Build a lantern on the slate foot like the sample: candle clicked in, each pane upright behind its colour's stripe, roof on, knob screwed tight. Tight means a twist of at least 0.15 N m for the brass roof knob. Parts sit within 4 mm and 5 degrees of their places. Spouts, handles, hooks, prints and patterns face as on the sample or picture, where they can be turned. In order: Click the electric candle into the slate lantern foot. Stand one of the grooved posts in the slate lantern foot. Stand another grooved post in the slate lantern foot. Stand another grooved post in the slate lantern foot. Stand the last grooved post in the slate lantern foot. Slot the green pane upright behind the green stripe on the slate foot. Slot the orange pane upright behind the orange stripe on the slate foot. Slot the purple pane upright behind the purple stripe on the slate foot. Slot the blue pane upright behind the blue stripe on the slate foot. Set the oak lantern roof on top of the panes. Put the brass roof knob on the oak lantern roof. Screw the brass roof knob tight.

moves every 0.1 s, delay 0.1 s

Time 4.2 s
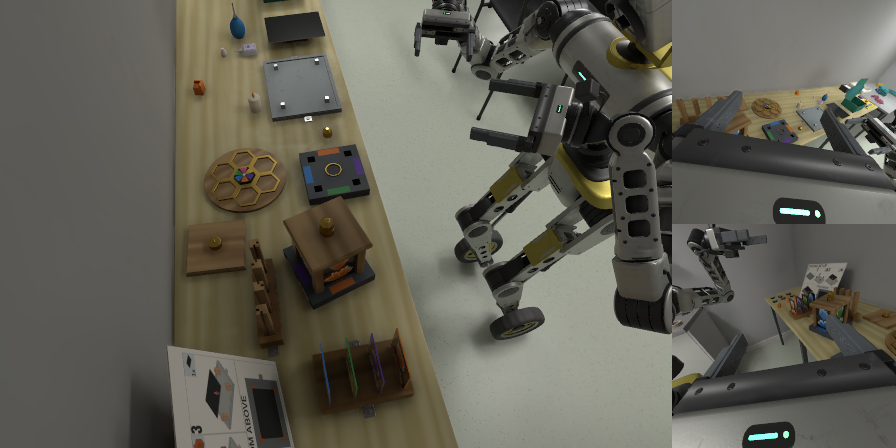C558 R563665465485509402401499515110e615716526 L561631386411515542542494591110e628673314

hold
R500497500 L500497500
R500491500e500491500 L500491500e500491500
R500483500e500482500 L500483500e500482500
R500477500e499478501 L500476500e499477500
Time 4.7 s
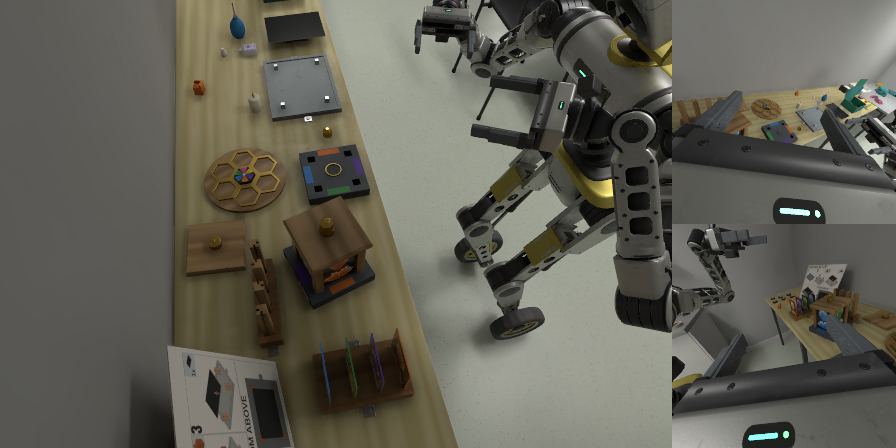C558 R562660465485509402401499515110e615712526 L560627386411515542542494591110e628669314

R500475500e497477502 L500475500e497477501
R500477500e498478501 L500478500e498478500
R500480500e500480500 L500480500e500480500
R500483500e502482498 L500483500e502482500
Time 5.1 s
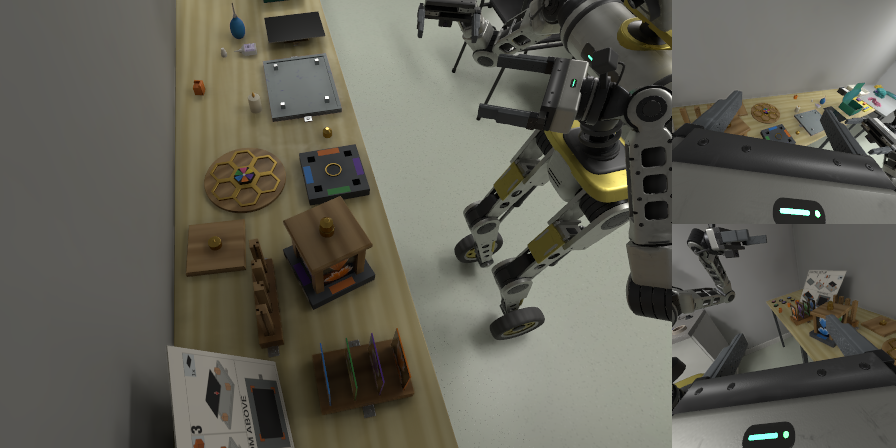C558 R563650465485509402401498515110e614702527 L561617386411515542542494591110e627660314

R500490500e505486497 L500490500e504487499
R500497500
hold
hold
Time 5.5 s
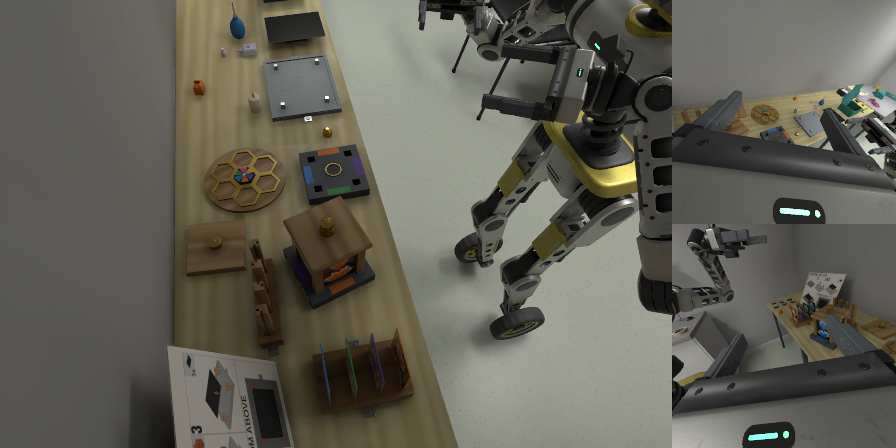C558 R563648465485509402401499515110e615699526 L561615386411515542542494591110e629656314

hold
hold
B500500497
B500500488
B500500474
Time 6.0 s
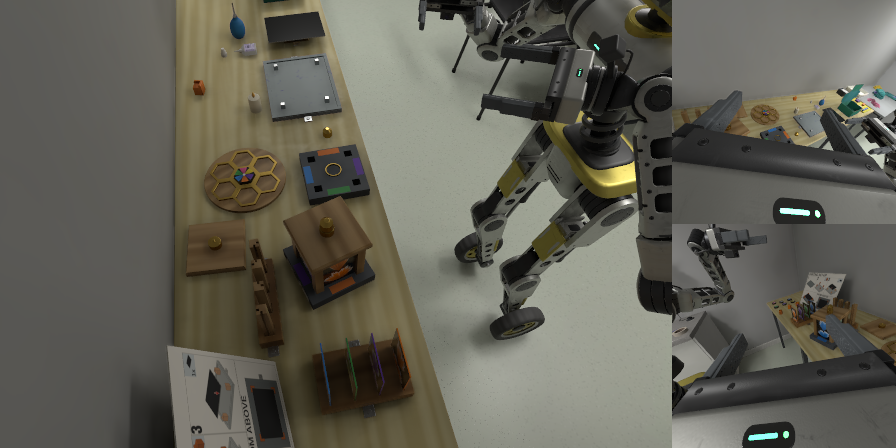C558 R563648466484509402401499516110e617699527 L560614386411515543542494590110e627656314

R500500501 B500500460
B500500449
R500500501 L500500501 B500500440
L500500501 B500500432
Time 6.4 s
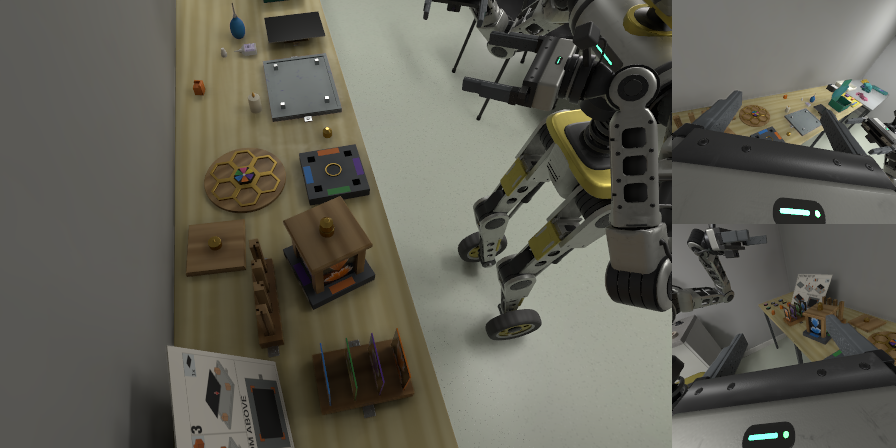C558 R567648478471509405404499528110e630699532 L555614400417515554554494584110e609656321

B500500427
L500499501 B500500426
B500500427
L500500500 B500500430
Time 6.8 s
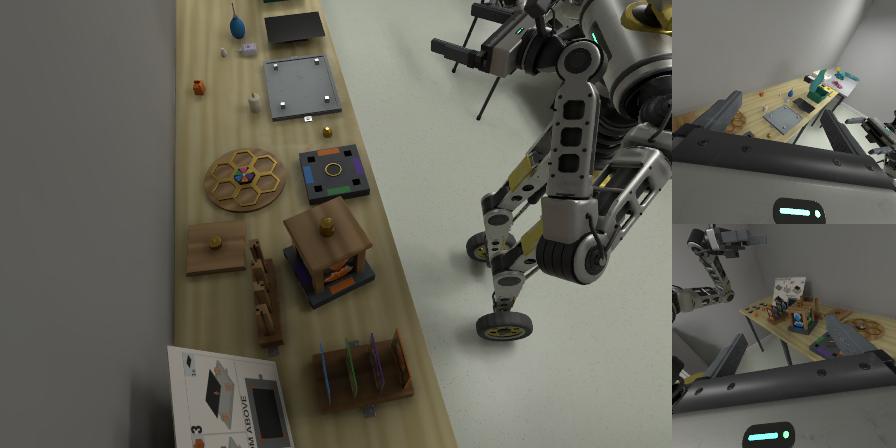C558 R579648497451509413413499549110e653699536 L549614424431515571571494570110e584656335

B500500436
B500500444
B500500455
B500500467
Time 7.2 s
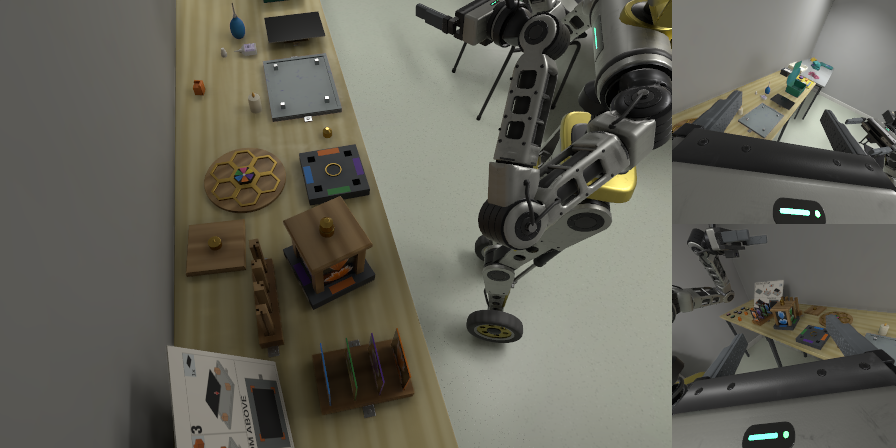C558 R592648511436509424423499564110e670699536 L549614445445515582583494556110e568656349

L500500499 B500500480
B501500495
R499500499 L500500498 B507500510
B518500525
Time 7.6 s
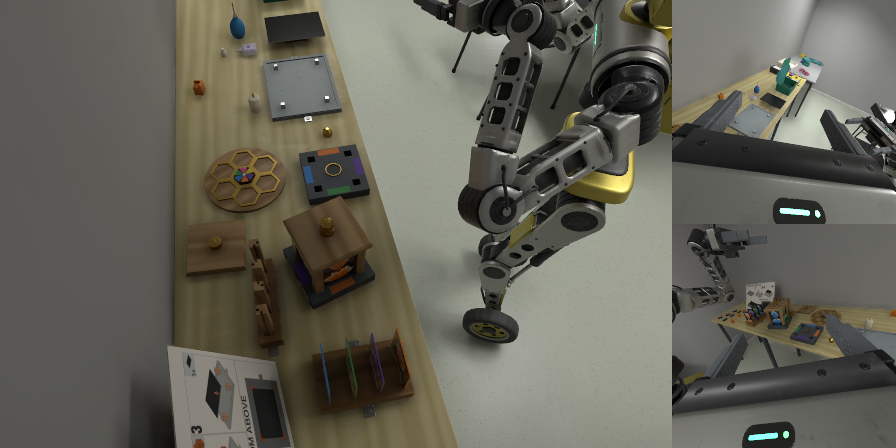C558 R595647514433509427426498568110e671699536 L549614449449515585585494552110e565656351

B529501539
R497501500 B538502551
R498500499 L498501499 B546503561
L499500498 B551503568
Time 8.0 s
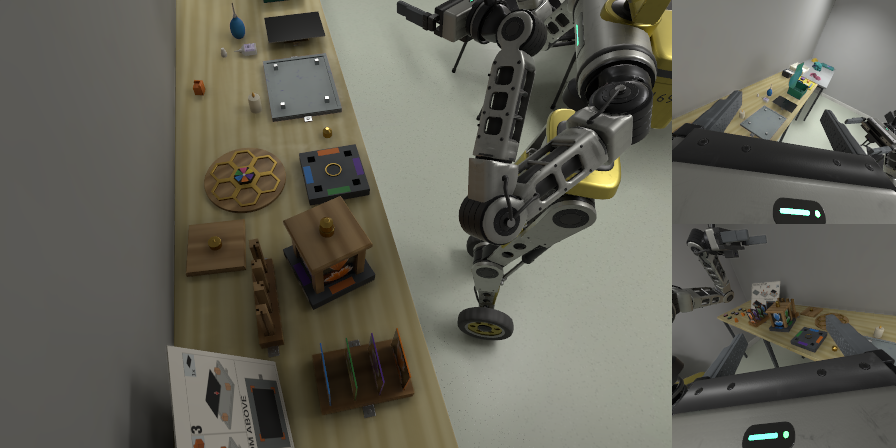C558 R572648509443509419418498558110e641699541 L535614439439515578578494563110e564656343

B553503571
B553503571
B550503569
B546503563
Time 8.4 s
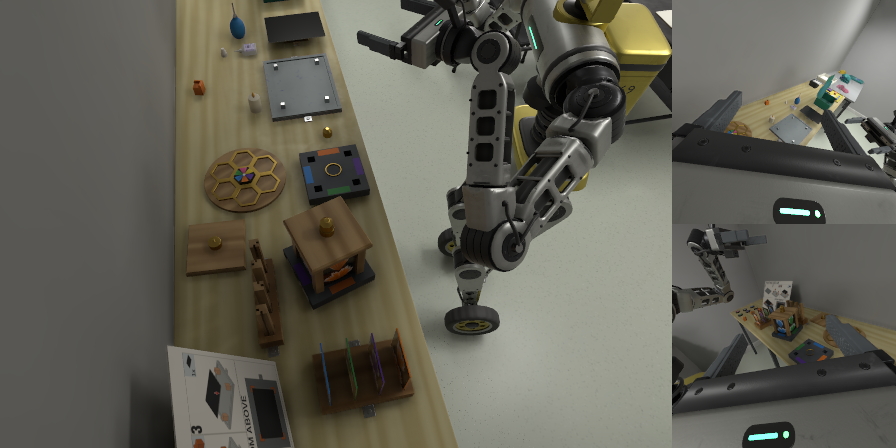C558 R532648492464509407407499536110e597699540 L513614415422515561561494579110e564656330

B539503553
B530502541
B519501527
L502499502 B509500512
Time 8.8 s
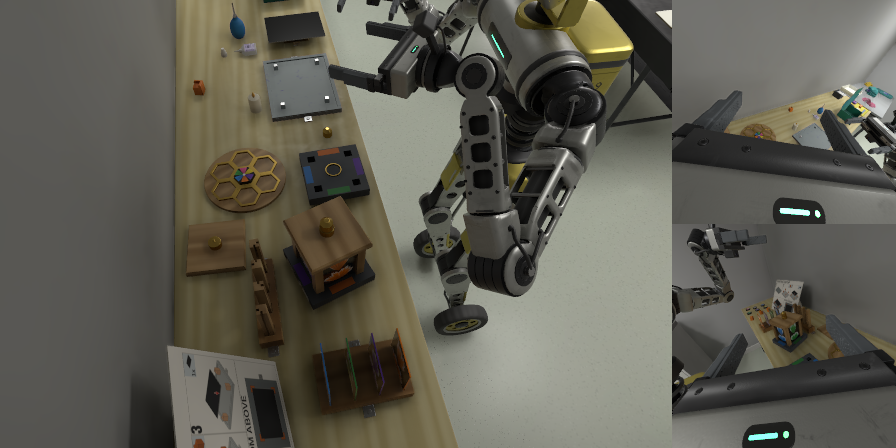C558 R513648479476509403403499524110e570699535 L504615400415515551550494586110e565656322

R502499502
hold
hold
L499500500
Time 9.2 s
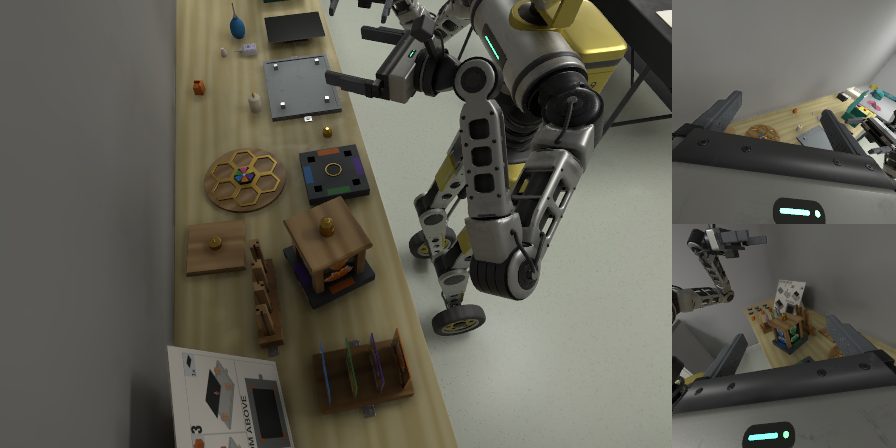C558 R512647479476509403403498523110e570699535 L504614399414515550549494587110e565656322

hold
hold
hold
R494505502501502499460
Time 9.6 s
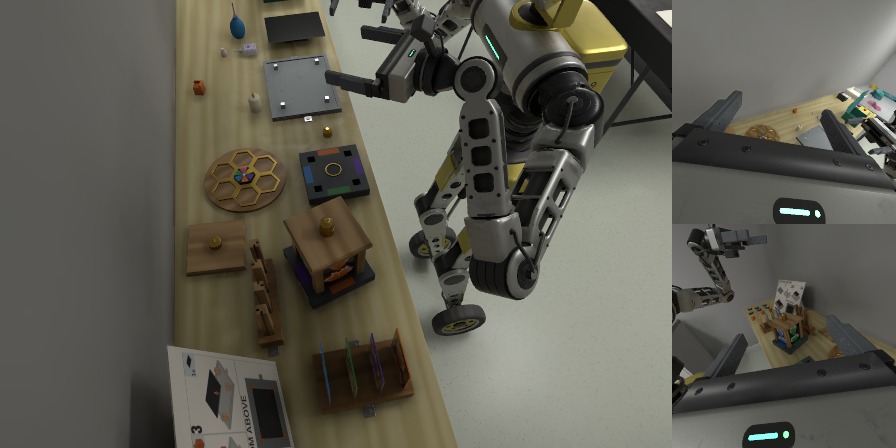C558 R512647478476509403403499524110e570699535 L503614399414515550549494587110e565656322

R487511504502505498460
R478519507503509496465
R469526510505513495500
R463531513506515494500
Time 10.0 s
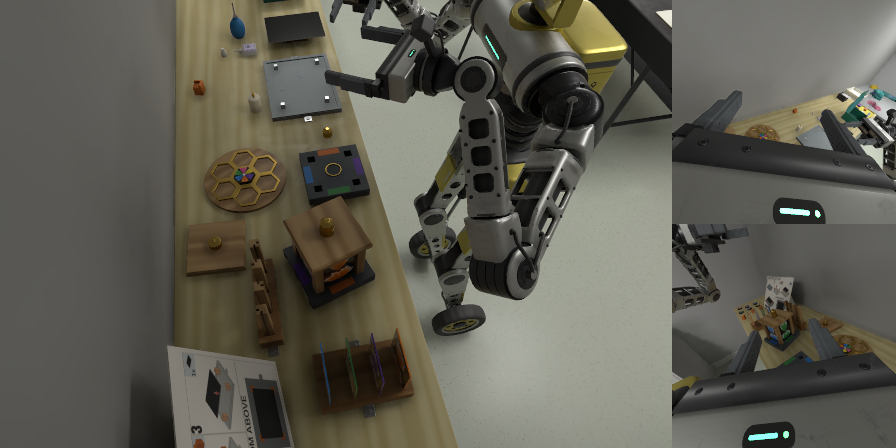C558 R503655481465515408407502536066e572699535 L503614399414515550549494587110e565656322

R461534514506516493500
R461534514506516493500
R461533514507516494500
R461533514507516494500
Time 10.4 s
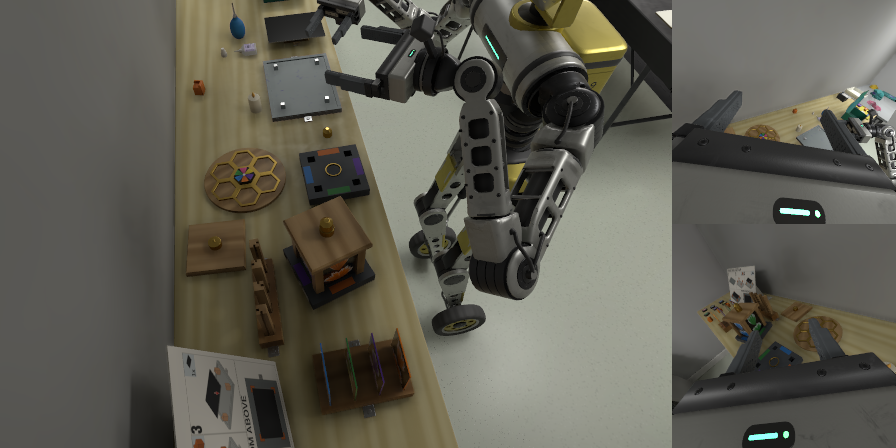C558 R486670488447528420418507557066e572699536 L503614399414515550549494587110e565656322

R462534515506516493500e493501497
R462534515506517493500e491501495
R462534515507517493500e488501494
R462533515507516494500
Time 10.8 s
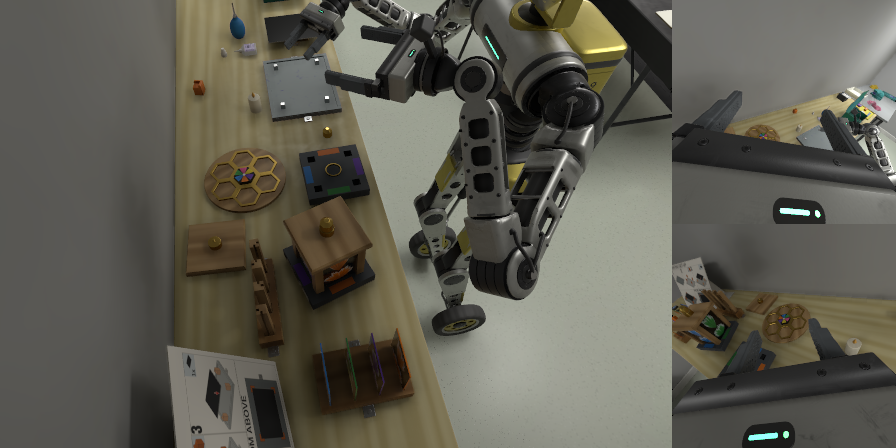C558 R467687496432543440437508578066e568699535 L503614399414515550549494587110e565656322

R462533515506516494500
R463533515506517493500
R463533516506517493500
R463533516506516494500
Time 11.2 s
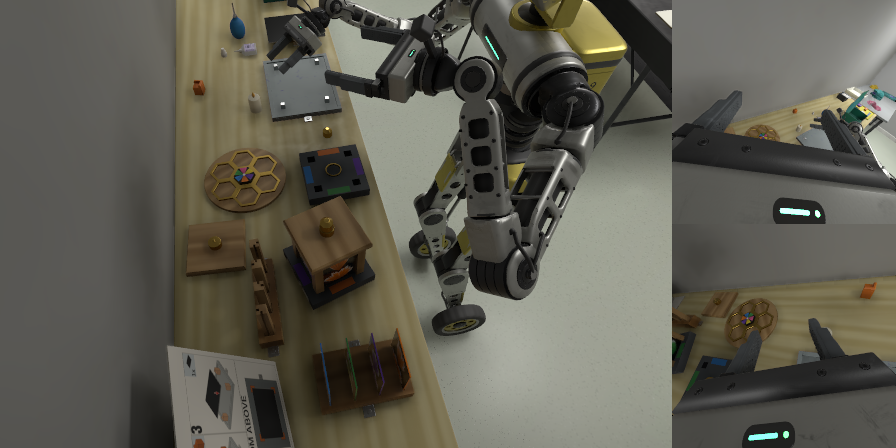C558 R453700502426553459456506589066e560699531 L503614399414515550549494587110e565656322

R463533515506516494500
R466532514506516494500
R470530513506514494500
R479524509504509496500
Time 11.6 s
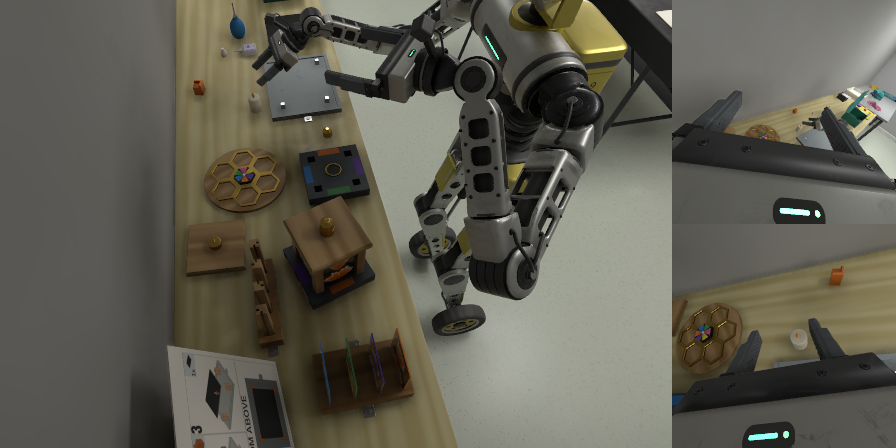C558 R439714509424563481477501597066e550698523 L503614399414515550549494587110e565656322

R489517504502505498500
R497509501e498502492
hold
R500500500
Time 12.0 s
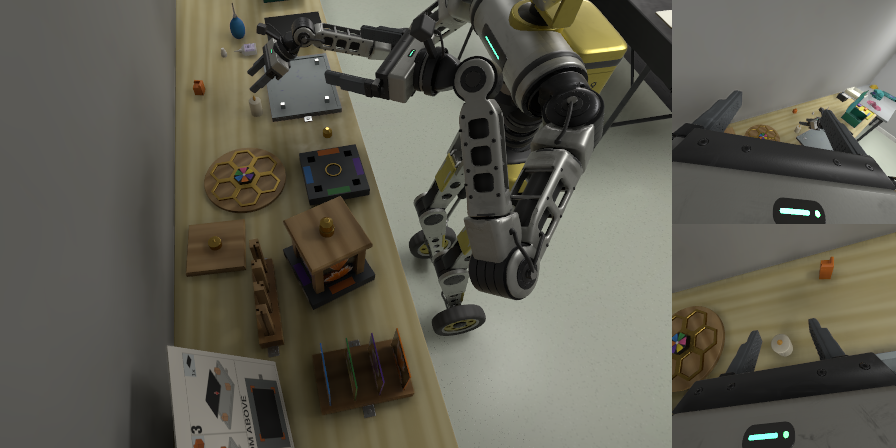C558 R436719510425564486481500598066e548698520 L503614399414515550549494587110e565656322

hold
hold
R501503494
R502508489
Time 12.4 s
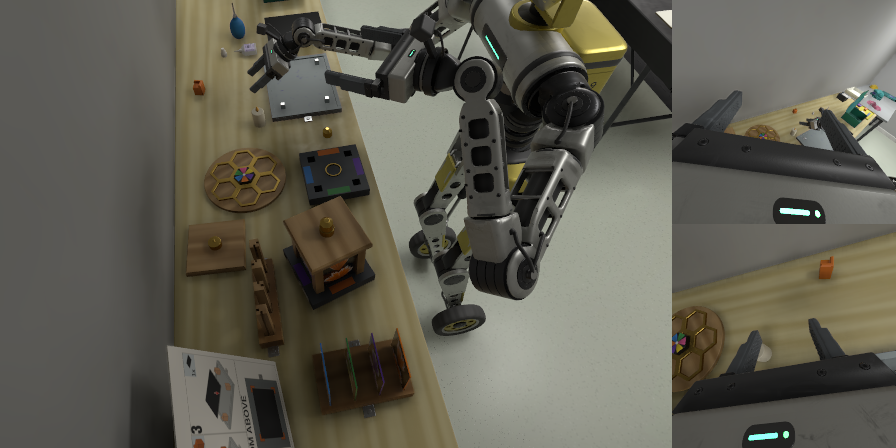C558 R436719509425564486481500598066e548698520 L503614399414515550549494587110e565656322

R503510487
R503509488
R502505492
R501502497
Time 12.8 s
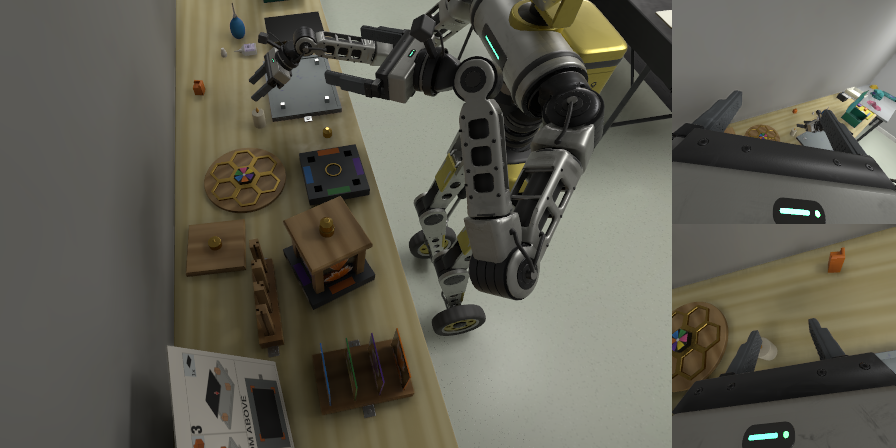C558 R437723504425564486481500598066e549700517 L503614399414515550549494587110e565656322

hold
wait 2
R501500495
R503500489
R506500481
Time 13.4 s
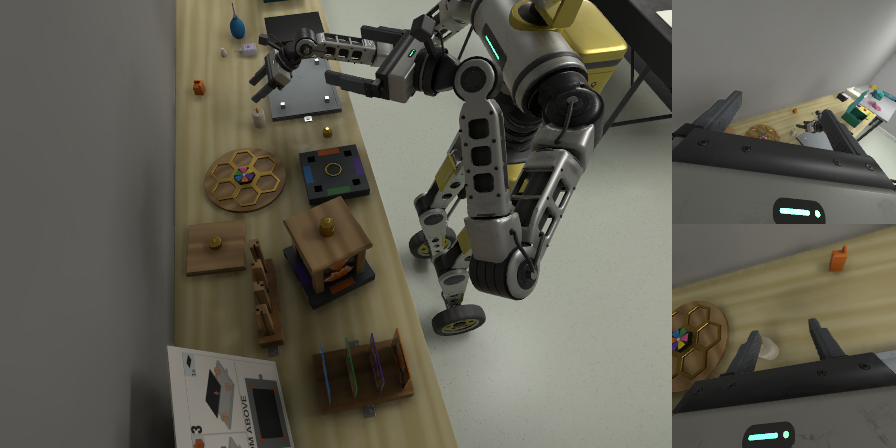C558 R438723503425564486481500598066e550700516 L503614399414515550549494587110e565656322

R507499477
R507500480
R505500486
R502500493
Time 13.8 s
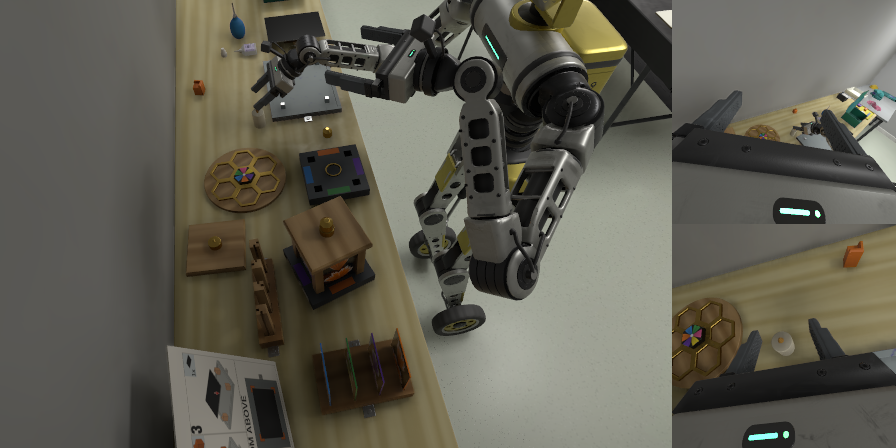C558 R440723494425564486481500598066e551703512 L503614399414515550549494587110e565656322

R500500498
hold
hold
hold
R495504499
